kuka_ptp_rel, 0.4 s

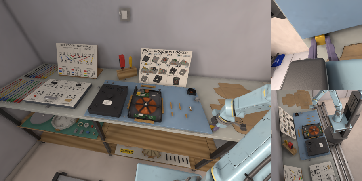R joints 45 26 16 124 -24 38 -113, 405 -213 15, -1 0 -100, 100 -8 -1, 21. Torso joints 404. Base. Camera 23 198 599, 74 12 -67, 16 -99 0

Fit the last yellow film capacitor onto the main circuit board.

PTP_REL {A1 0.89, A2 -1.93, A3 1.12, A4 -0.79, A5 0.19, A6 3.16, A7 -2.23}
GRIP(0.0)
